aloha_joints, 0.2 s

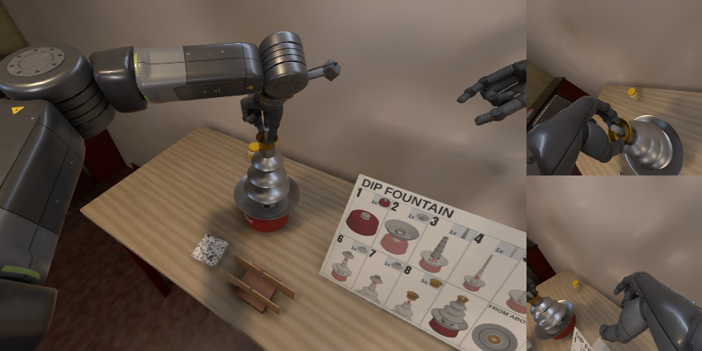R joints 66 50 -23 85 85 -85 37, 537 -286 443, -1 67 -75, 100 2 0, 40, tips 15 8 124, 15 84 125, 6 44 74, -10 40 66, -21 39 60. L joints 103 23 -94 92 -115 96 -83, 540 99 331, 1 0 -100, -86 -52 -1, 26, tips 14 -26 124, 23 -67 125, 6 -67 125, -10 -40 66, -21 -39 60. Torso joints 386. Base. Head 11 45. Camera 69 14 661, 70 14 -70, 20 -98 0
[1.804, 0.405, -1.645, 1.600, -2.002, 1.671, -1.445, 0.27, 0.014, -0.026, 0.124, 0.023, -0.067, 0.125, 0.006, -0.067, 0.125, -0.010, -0.040, 0.066, -0.021, -0.039, 0.060, 1.149, 0.866, -0.396, 1.490, 1.483, -1.476, 0.638, 0.42, 0.015, 0.008, 0.124, 0.015, 0.084, 0.125, 0.006, 0.044, 0.074, -0.010, 0.040, 0.066, -0.021, 0.039, 0.060, 0.386, 0.000, 0.000, 0.000, 0.200, 0.780]

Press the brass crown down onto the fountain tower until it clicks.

[1.786, 0.403, -1.662, 1.603, -2.015, 1.662, -1.435, 0.26, 0.015, -0.029, 0.124, 0.023, -0.066, 0.125, 0.006, -0.066, 0.125, -0.010, -0.040, 0.065, -0.021, -0.039, 0.059, 1.153, 0.863, -0.398, 1.484, 1.481, -1.477, 0.637, 0.42, 0.015, 0.009, 0.124, 0.015, 0.084, 0.125, 0.006, 0.044, 0.074, -0.010, 0.040, 0.065, -0.021, 0.039, 0.060, 0.386, 0.000, 0.000, 0.000, 0.200, 0.780]
